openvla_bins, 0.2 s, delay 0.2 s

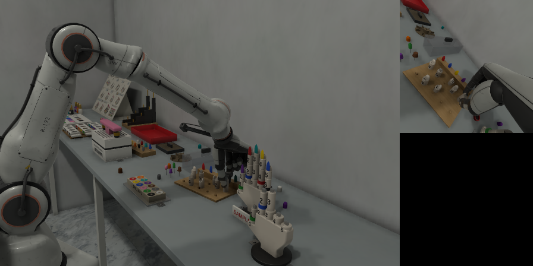R 89 160 1170, 0 96 29, 49 -25 83, 1, tips 21 51 176, 23 84 178, 9 62 102, -14 57 91, -30 56 82. Base. Camera 508, 2 -97 -26

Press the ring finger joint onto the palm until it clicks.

129 109 123 128 128 128 0 128 128 128 128 128 128 128 128 127 128 129 126 128 128 127 128 128 128
